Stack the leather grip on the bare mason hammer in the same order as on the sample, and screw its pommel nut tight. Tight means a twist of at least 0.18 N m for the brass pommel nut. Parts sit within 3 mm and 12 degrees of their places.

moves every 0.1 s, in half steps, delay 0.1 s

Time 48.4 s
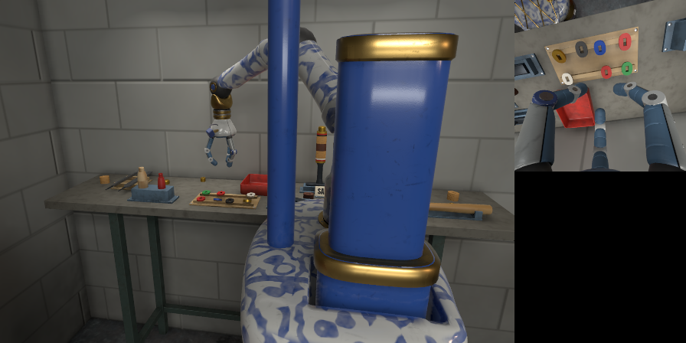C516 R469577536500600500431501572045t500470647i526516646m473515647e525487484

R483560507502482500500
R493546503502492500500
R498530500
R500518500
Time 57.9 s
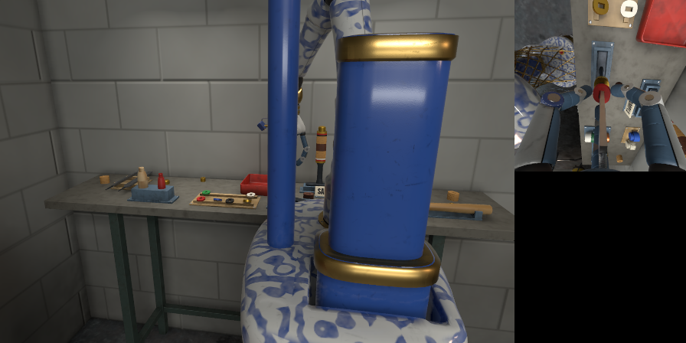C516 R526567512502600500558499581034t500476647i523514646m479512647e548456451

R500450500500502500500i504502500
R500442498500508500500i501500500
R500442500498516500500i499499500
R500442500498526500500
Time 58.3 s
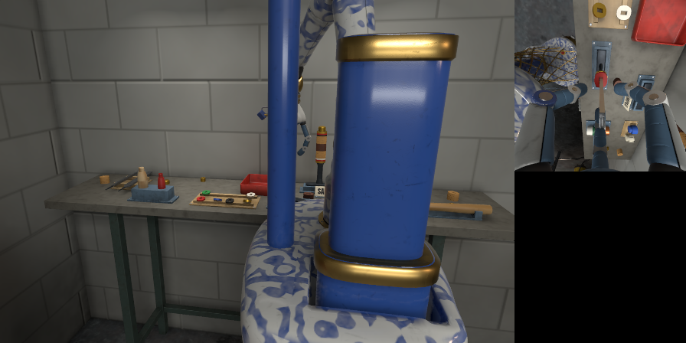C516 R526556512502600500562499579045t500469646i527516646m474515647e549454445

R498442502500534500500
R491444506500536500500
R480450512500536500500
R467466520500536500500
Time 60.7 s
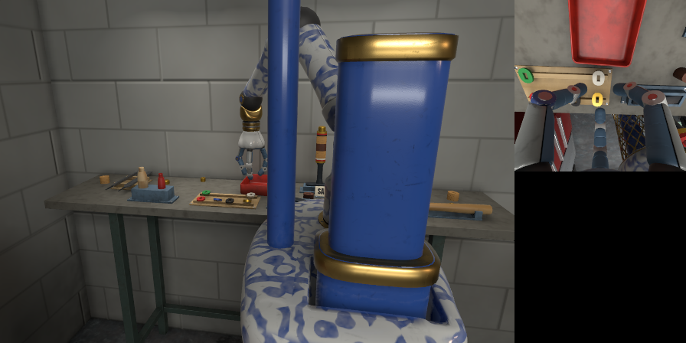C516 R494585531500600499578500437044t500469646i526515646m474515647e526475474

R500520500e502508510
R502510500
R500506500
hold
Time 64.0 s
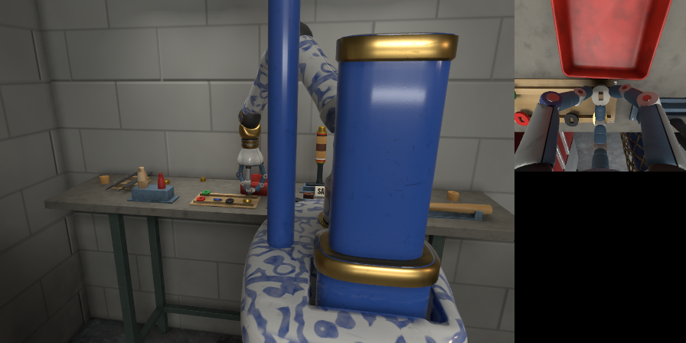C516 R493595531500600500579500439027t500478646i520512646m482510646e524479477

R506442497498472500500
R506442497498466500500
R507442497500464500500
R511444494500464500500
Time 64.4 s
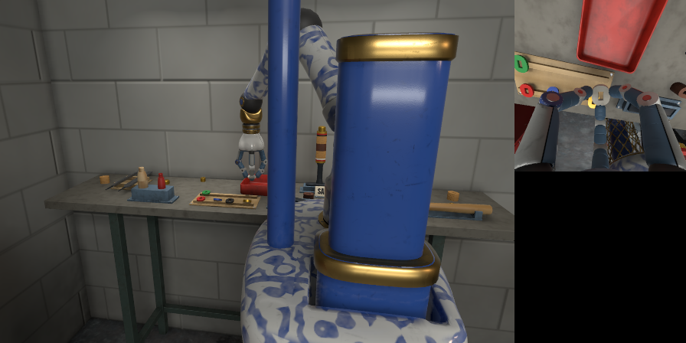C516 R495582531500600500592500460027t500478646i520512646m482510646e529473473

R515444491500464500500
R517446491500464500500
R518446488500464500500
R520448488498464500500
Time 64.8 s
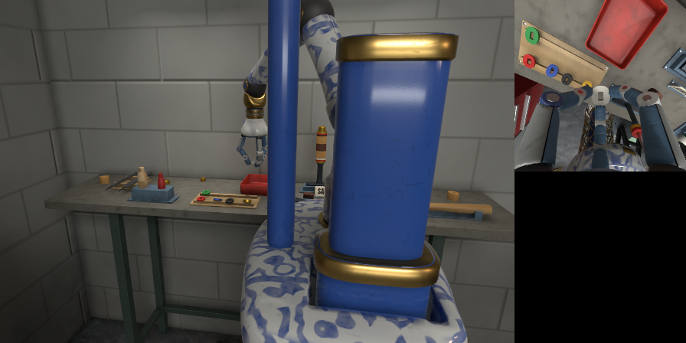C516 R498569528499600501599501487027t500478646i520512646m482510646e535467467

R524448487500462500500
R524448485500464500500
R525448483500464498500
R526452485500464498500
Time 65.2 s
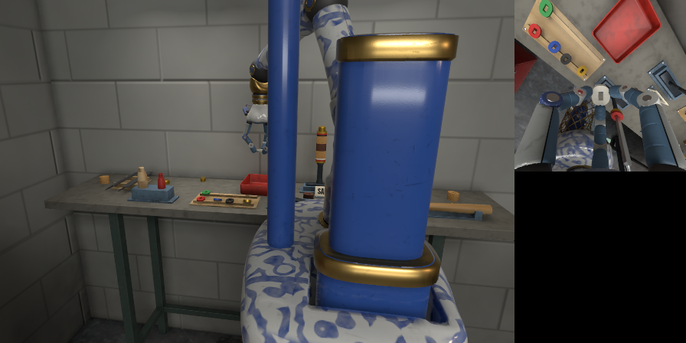C516 R504558525499600501599501516027t500478646i520512646m482510646e541462460

R528452485500464500500
R529452482498462500500
R529452482498464500500
R532454484500464500500i496496498
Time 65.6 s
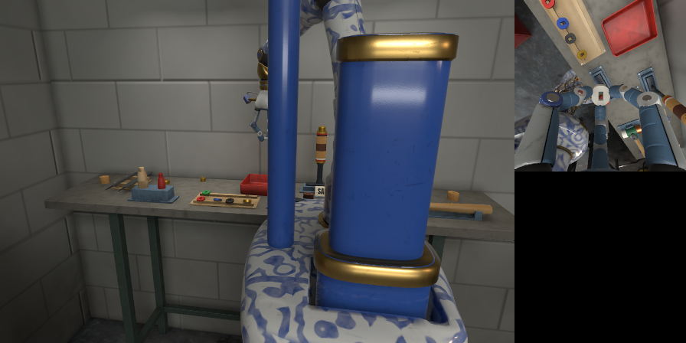C516 R510547522498600500590501543027t500478646i520512646m482510646e546457453

R533458482500464498500
R535460479500464498500
R539468478500464500500
R544478475500468500500
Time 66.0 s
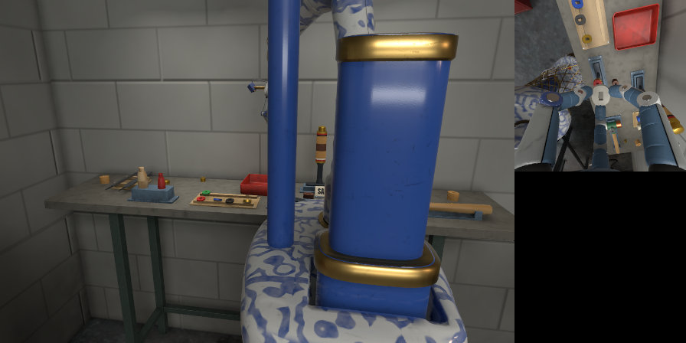C516 R518539517498600501575501567027t500478646i520511646m482511646e549454444

R542492476500476500500
R535504479500486500500
R524510487
R513512492498498498500
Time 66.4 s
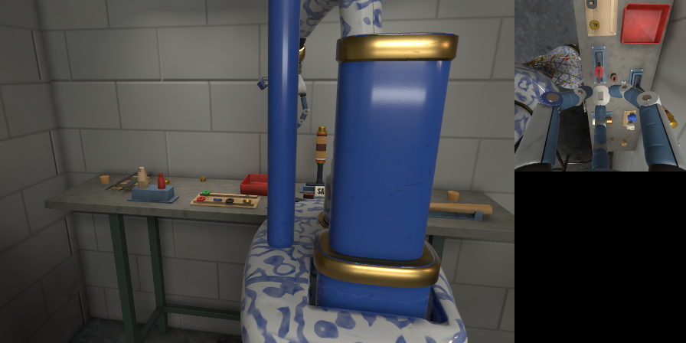C516 R525539513498600501566501575027t500478646i520511646m482511646e551453438

R504510497
R502506500i495498498m503497498
R502504500
hold
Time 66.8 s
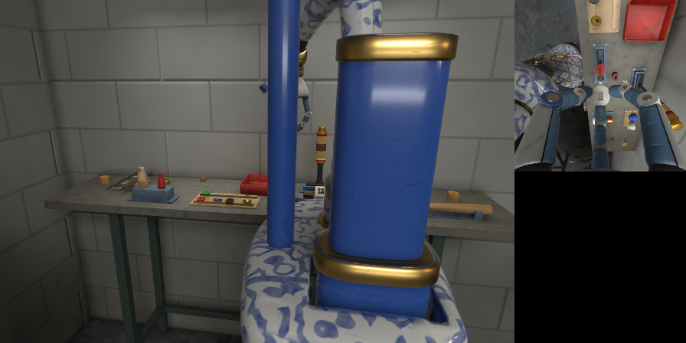C516 R526540512498600500566501576027t500478646i520512646m482510646e551453438

hold
hold
R500510500502500500500
R498518498502500502500
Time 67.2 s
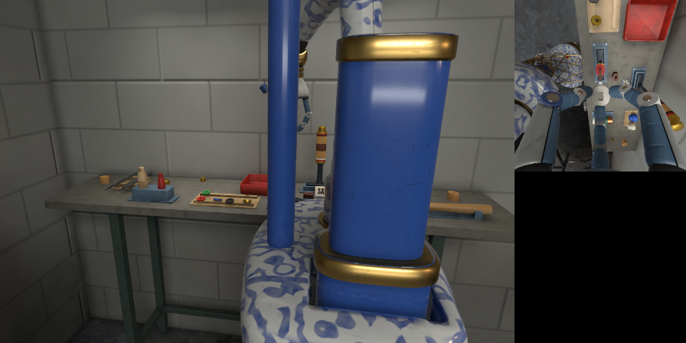C516 R526541512498600501566500576028t500478646i520512646m482510646e551453438

R498520498502500502500
R500518500
R500516500
R500516500
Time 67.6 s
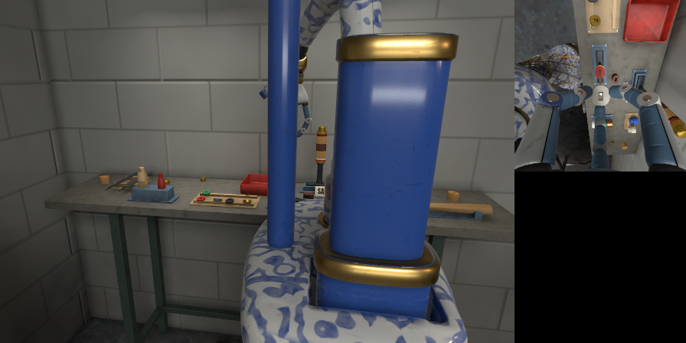C516 R526545512498600502566500576028t500478646i520512646m482510646e551453439

R502518500
R502520500
R500524500i496496498m504498499
R498532500
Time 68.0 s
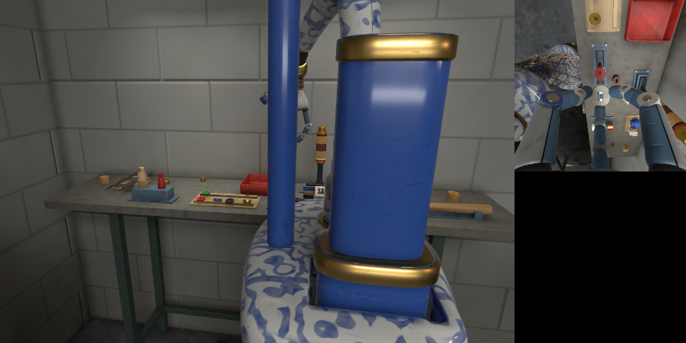C516 R526550512498600502566500576028t500478646i520512646m482510646e551453441

R500548500
R500560500
R500562500
R500554500
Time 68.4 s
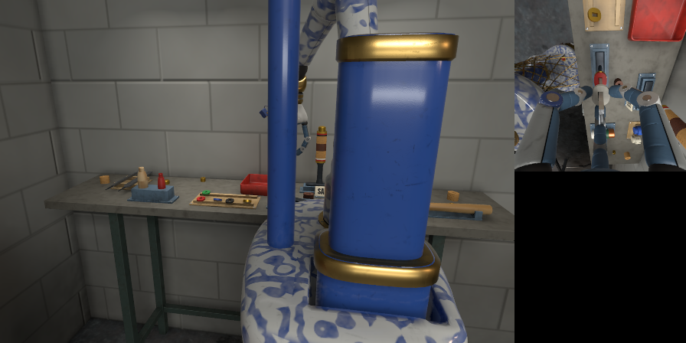C516 R526562512498600501566500575028t500478646i520512646m482510646e550455447

R500540500
R500524500
hold
hold
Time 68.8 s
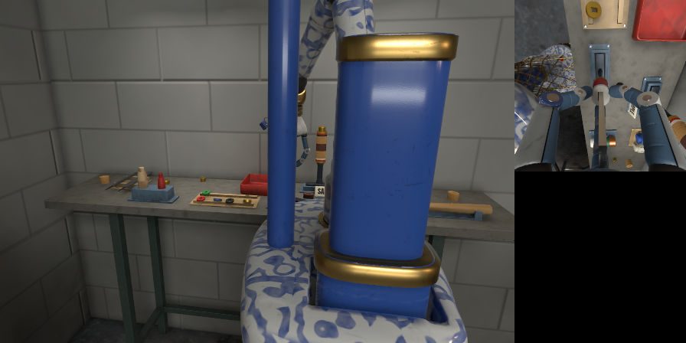C516 R526569512498600502566500575028t500478646i520512646m482510646e550456451

R500500500
hold
Rt500503499i497498499m503498499
R500498500t500501500i499499500m501499500
R500496500t500499500i501500500m499500500
Rt500499500i501501500m499501500
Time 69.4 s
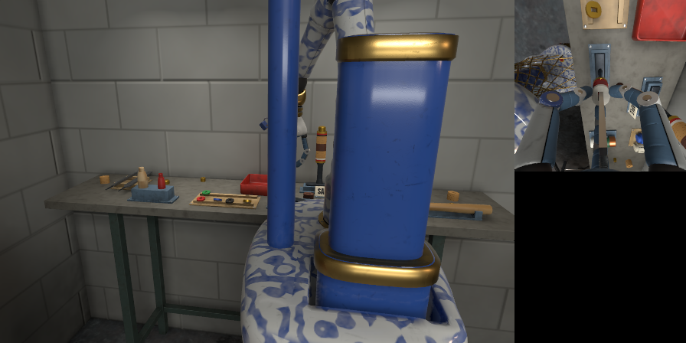C516 R526569512498600502566500575029t500478646i520512646m481511647e550456450

R500496500t500498500i502501500m498501500
R500490500t500497500i502501500m498501500
R502480500t500494500i505503500m494503500
R500454498t500493500i505503500m493504500
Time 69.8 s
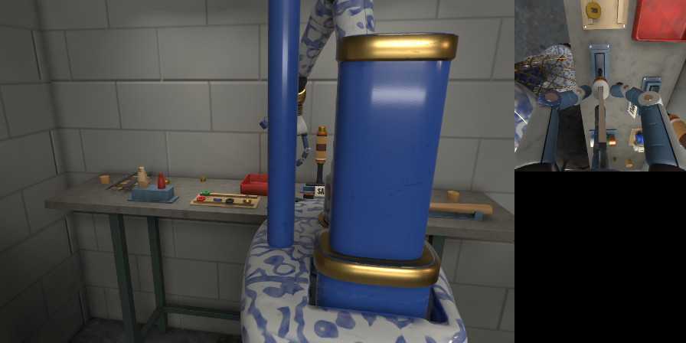C516 R526567512498600502566500576034t500475646i522513646m479512647e550456449

R500428498500502500500
R502406500500506500500t500497500
R506402501498510500500
R523422502498514500500t500499500i501500500m499501500
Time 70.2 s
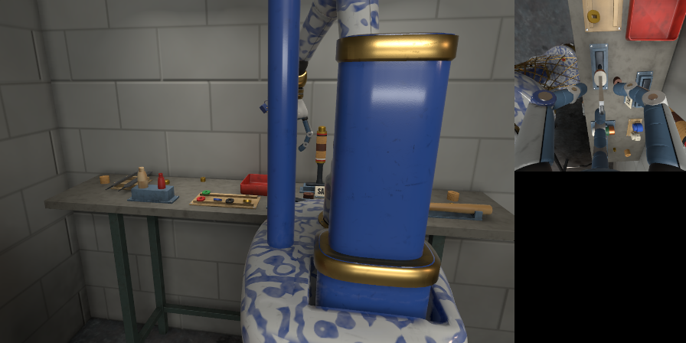C516 R526550512498600502568500573046t500469647i527516646m473515647e551453439

R546448506498516498500
R575478508498516498500
R593504509500516500500
R603516509500518500500
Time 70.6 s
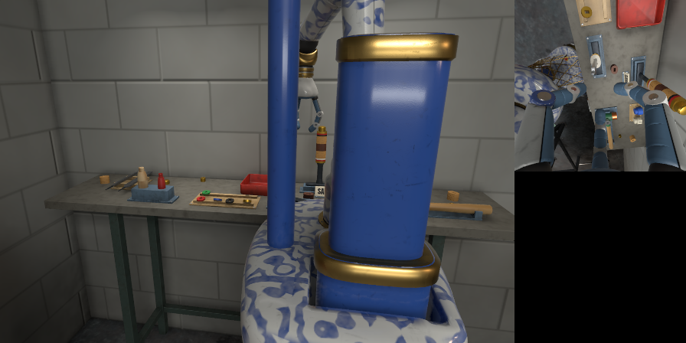C516 R539541514498600502576501565048t500468647i528516646m472516647e553452436

R607520508500518498500
R607524508500516498500
R607526508500516498500
R607524508500516498500
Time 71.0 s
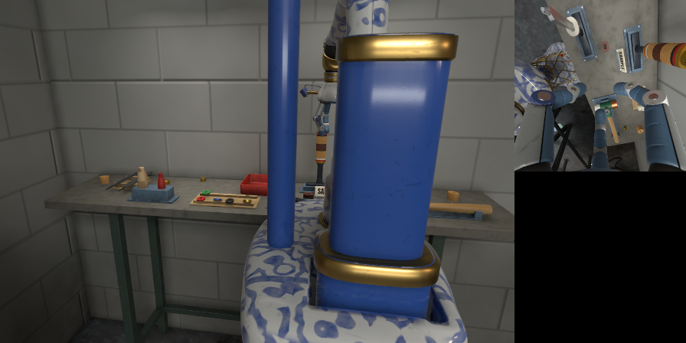C516 R562545516498600502584501554048t500468647i528516646m472516647e557453440

R605524509500516498500
R605524509500516498500
R607524508500518498500
R607524508500518498500
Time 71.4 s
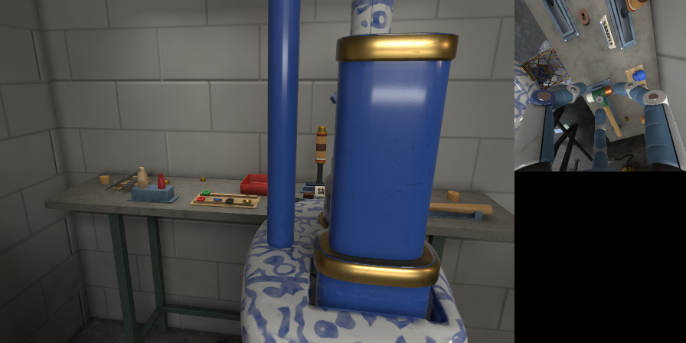C516 R586551518498600501590501543048t500468647i528516646m472516647e563456448

R605524509500516498500
R605524507500516498500
R605524507500516498500
R605524509500516498500
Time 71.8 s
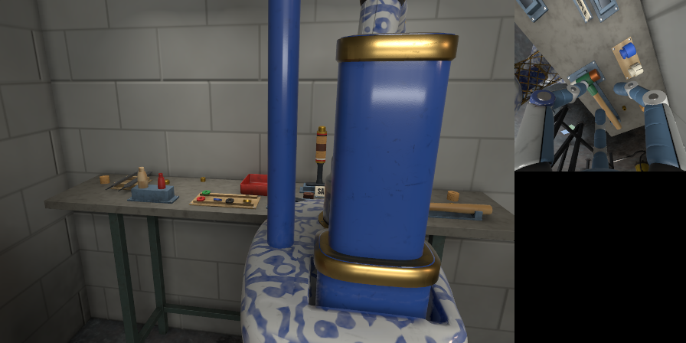C516 R609556520498600500595501531048t500468647i528516646m472516647e573461457

R606524511502518498500
R605524509502518498500
R605524507500516498500
R605524509500516498500
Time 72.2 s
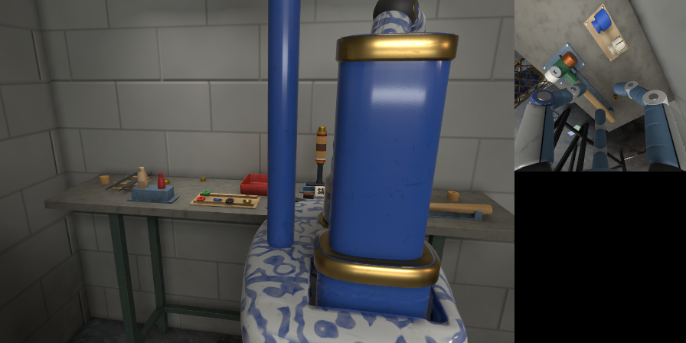C516 R633562522499600500598501518048t500468647i528516646m472516647e585471466

R605526509500516498500
R602532511502516498500
R594542513502516498500
R580560515500516498500
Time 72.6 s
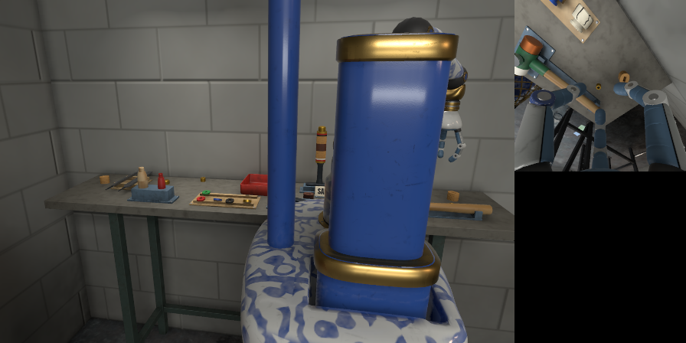C516 R656569524499600500600501506048t500468647i528516646m472516647e599487473

R565572520502514498500
R540566519502510498500
R519552513
R506536511502502498500
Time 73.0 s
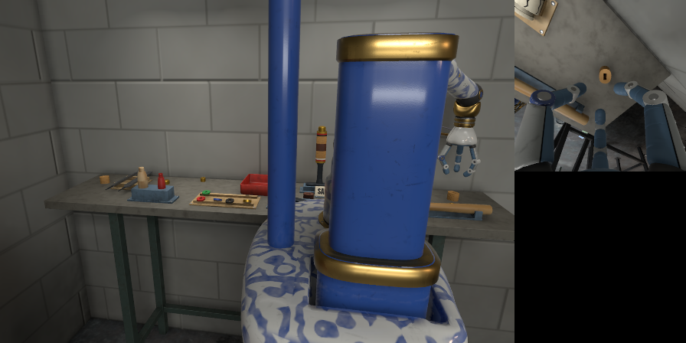C516 R668583527499600499600501497048t500468647i528516646m472516647e608503477

R501522508
R499512504
R498506502
hold
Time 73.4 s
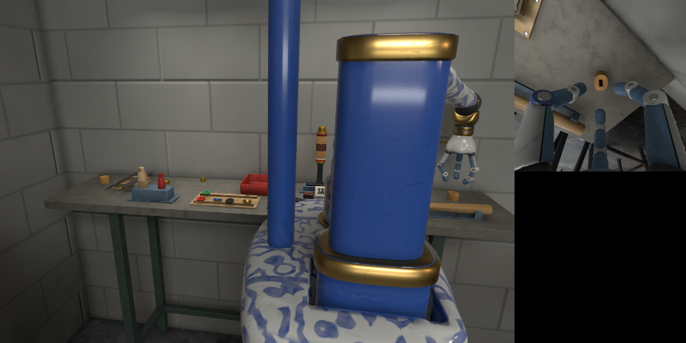C516 R669587528500600500600500496048t500468647i528516646m472516647e608505478

hold
R500500500
hold
R500504500
R500518500
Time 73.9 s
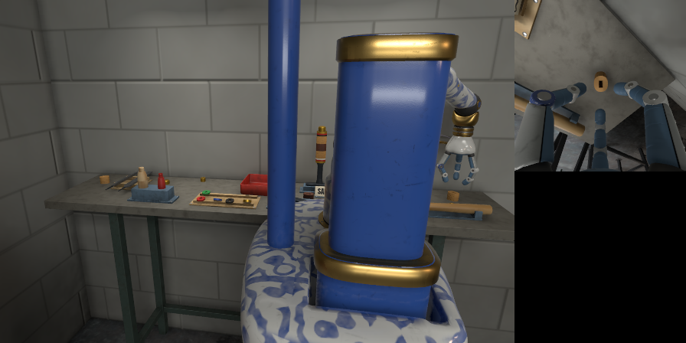C516 R669588529500600500600500496048t500468647i528516646m472516647e608505478

R502536498500498500500
R502546498
R502550498
R502538500
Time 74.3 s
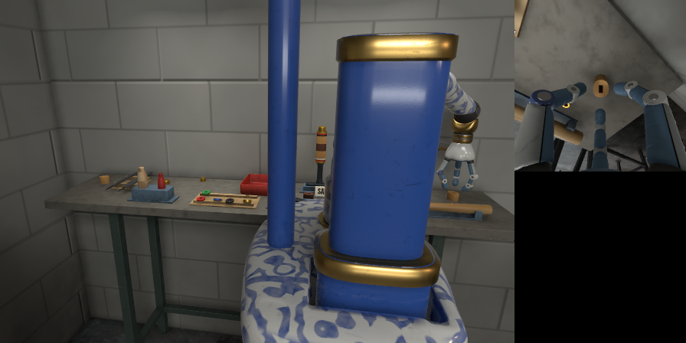C516 R669596528500600500600500497048t500468647i528516646m472516647e610509479

R502522500
R500508500
hold
hold
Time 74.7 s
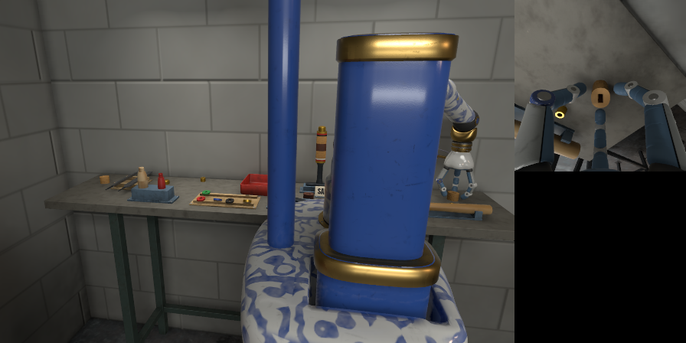C516 R669601528500600500600500497048t500468647i528516646m472516647e610511479

hold
Rt500505500i496498500m505497500
hold
Rt500505500i496498500
Rt500505500i496498500m505497500
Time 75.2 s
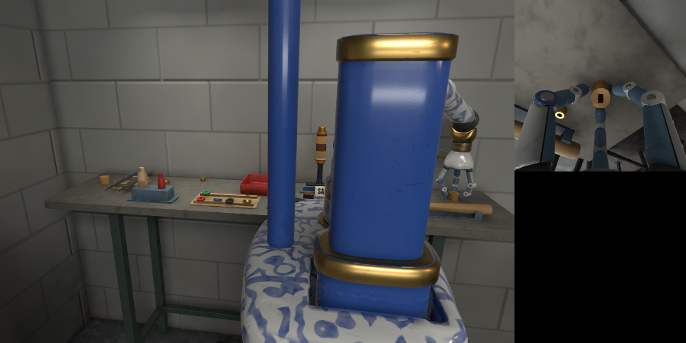C516 R669600528500600500600500497039t500473646i524514646m476514647e610511479

Rt500505500i496498500m505497500
Rt500505500i496498500
Rt500505500i496498500m505497500
Rt500502500i496498500m505497500
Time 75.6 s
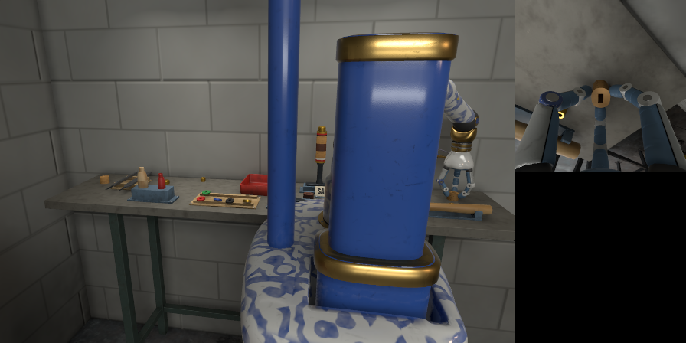C516 R669600528500600500600500497029t500478647i521512647m481511647e610511479

Rt500503499i496497498m505497498
Rt500506497i491495496m509495495
Rt500510495i487493493m513493492
Rm512493494
hold
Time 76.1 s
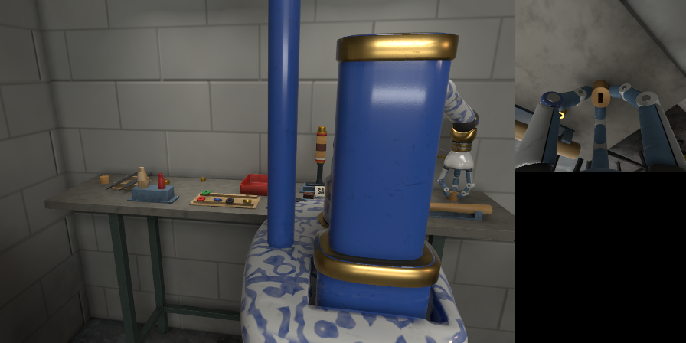C516 R669600528500600500600500497026t500479646i520511646m483510646e610511479

Rm511494495
Ri489493495
hold
hold
